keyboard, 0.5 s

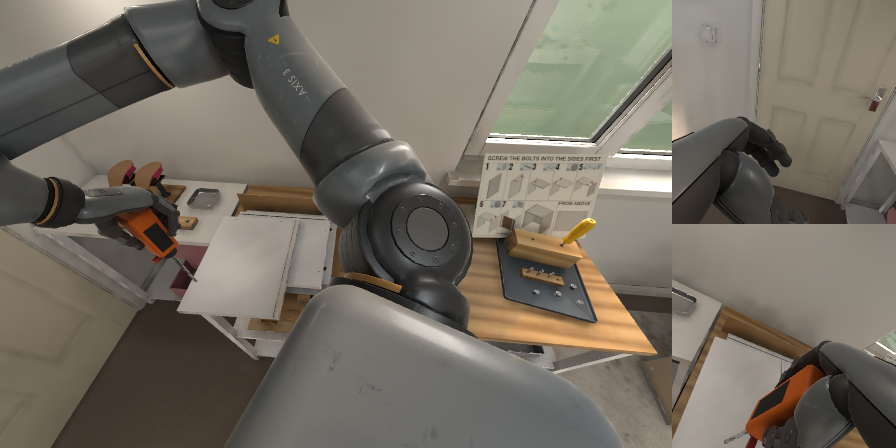R -352 352 280, 0 100 -2, 45 2 89, 36, tips 17 21 123, 26 73 125, 6 74 124, -14 66 121. L -498 349 -25, -26 71 66, 93 0 37, 49, tips 17 -14 124, 27 -80 125, 6 -80 125, -16 -81 121. Base. Head -64 49. Camera 1486, 0 76 65, 100 0 0

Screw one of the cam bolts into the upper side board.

R> a2 f6 w35 q3 x15
